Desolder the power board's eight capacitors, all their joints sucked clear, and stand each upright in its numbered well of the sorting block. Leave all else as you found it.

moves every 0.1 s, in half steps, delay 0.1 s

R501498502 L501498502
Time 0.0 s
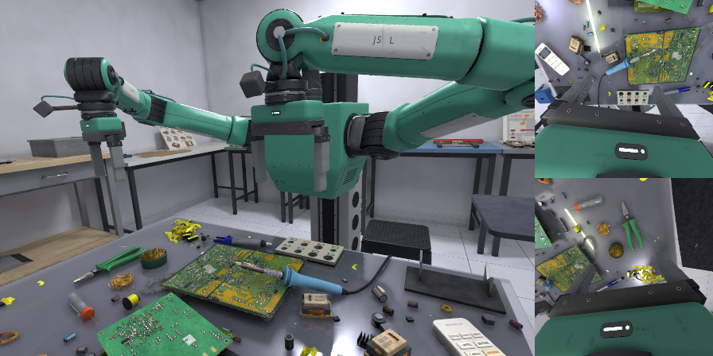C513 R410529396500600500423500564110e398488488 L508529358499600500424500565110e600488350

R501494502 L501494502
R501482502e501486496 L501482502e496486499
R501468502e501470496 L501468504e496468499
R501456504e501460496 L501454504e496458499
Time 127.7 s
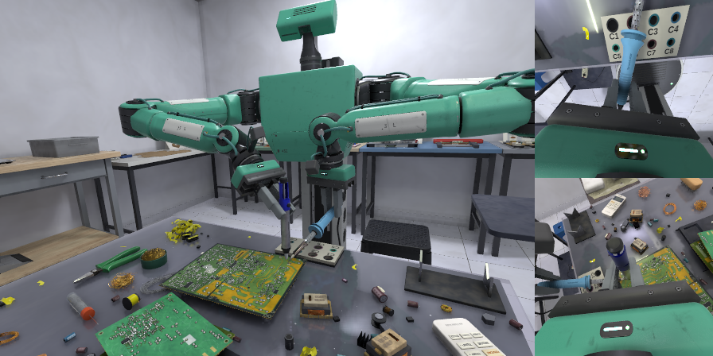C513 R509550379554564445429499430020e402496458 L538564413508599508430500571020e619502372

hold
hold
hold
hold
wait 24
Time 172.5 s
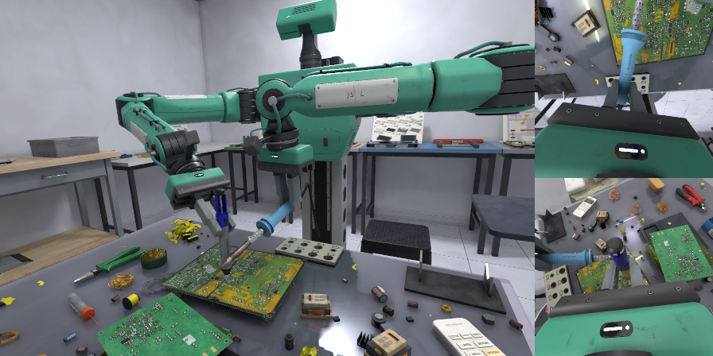C513 R480549361554564445429499430020e397490464 L510551386508599508430500571020e598493368

Re500498500 L507550551
L500538538
L496528527
R501500504 L495520516
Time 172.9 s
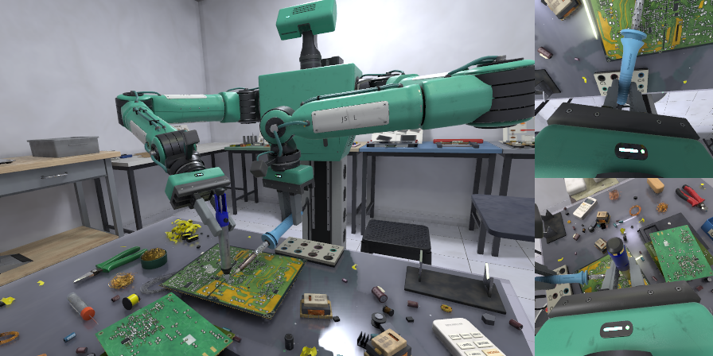C513 R480549361554564445429499430020e397490464 L511560394508599509430500571020e596497368

L493514509
L495506504
hold
hold
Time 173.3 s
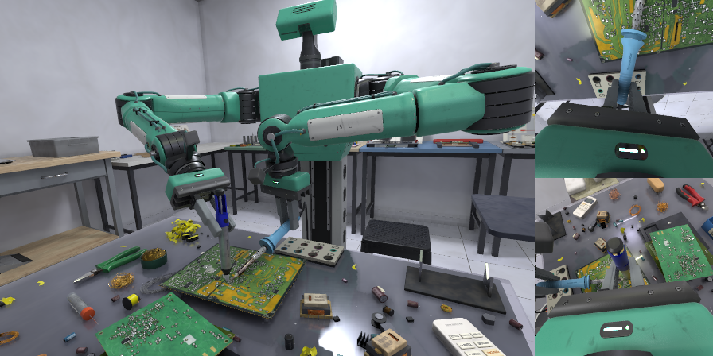C513 R480549361554564445429499430020e397490464 L509563395508599509430500571020e595499368

hold
L501498502
hold
L501500502
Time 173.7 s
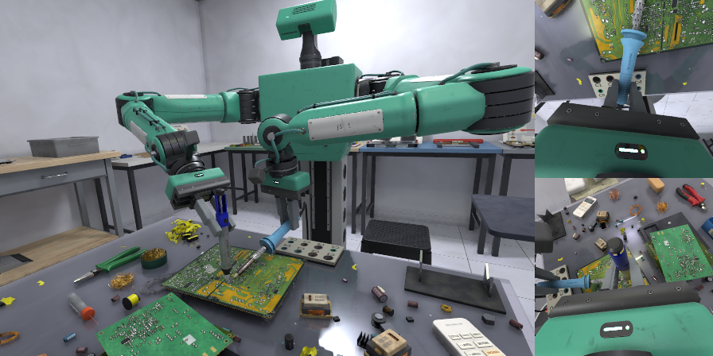C513 R480549361554564445429499430020e397490464 L509563395508599509430500571020e595499368

L501504502
L501506502
L503506501
hold
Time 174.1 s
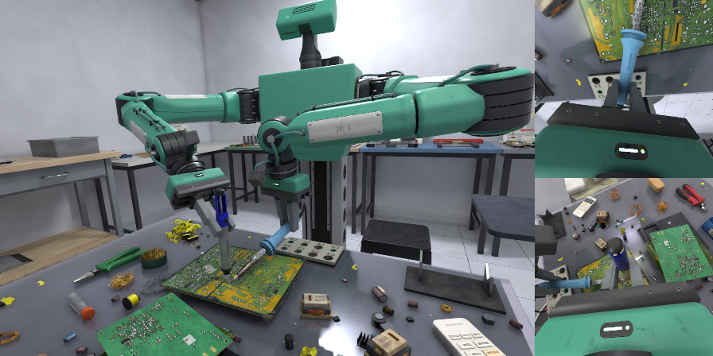C513 R480549361554564445429499430020e397490464 L509564395508599509430500571020e595500368

L503500503
hold
L501500502501500497500
hold
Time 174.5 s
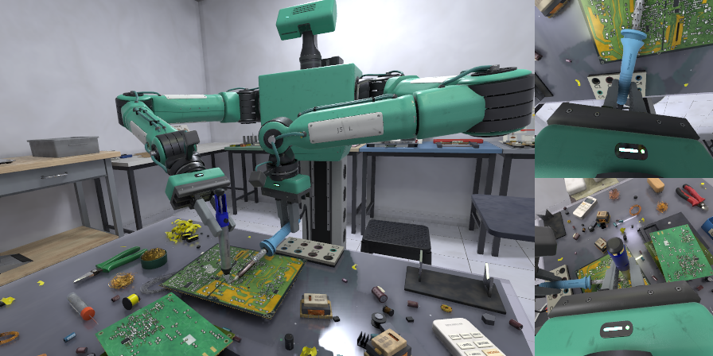C513 R480549361554564445429499430020e397490464 L510564395508599508430500571020e595500368

hold
hold
hold
hold
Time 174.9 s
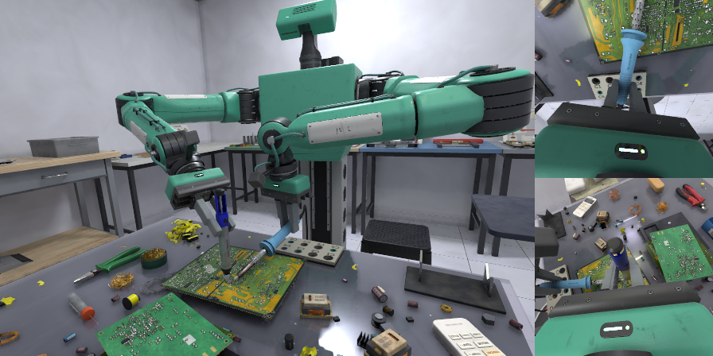C513 R480549361554564445429499430020e397490464 L509564395509599508430500571020e595500368

hold
hold
hold
hold
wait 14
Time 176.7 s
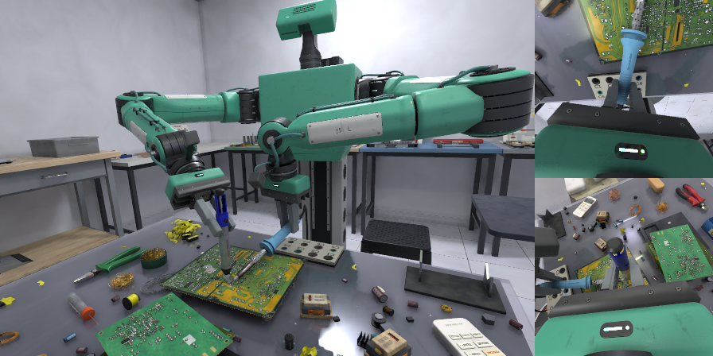C513 R480549361554564445429499430020e397490464 L509564395509599509430500571020e595500368

hold
hold
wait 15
L504494499
L514476485
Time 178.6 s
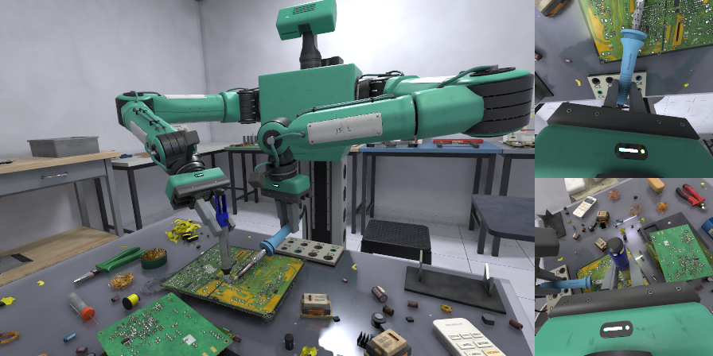C513 R480549361554564445429499430020e397490464 L510564395509599509430500571020e595500368

L521454468
R506504506 L508444451
R508510510 L490442440
R505512509 L474444437
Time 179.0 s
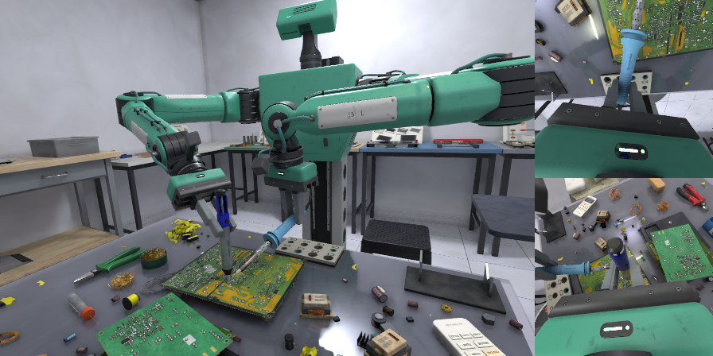C513 R481551362554564445429499430020e397490464 L511553385509599509430500571020e598494368

R501508504 L464446438
R501504504 L458450447
L458458457
L463476473
